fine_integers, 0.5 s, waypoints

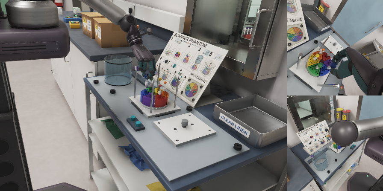R 482 62 933, 2 -5 -100, 25 -97 6, 18, tips 15 31 124, 24 64 125, 7 63 125, -10 43 56, -22 42 51. Base. Camera 48 -814 1317, 39 81 -44, 91 -41 6
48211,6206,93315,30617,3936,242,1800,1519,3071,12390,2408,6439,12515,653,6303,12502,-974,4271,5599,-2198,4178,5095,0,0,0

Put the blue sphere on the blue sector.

48061,6368,92106,30431,3901,396,338,1674,4574,11932,2276,5697,12316,614,5556,12206,-981,4287,5570,-2153,4137,5135,1,-1,0
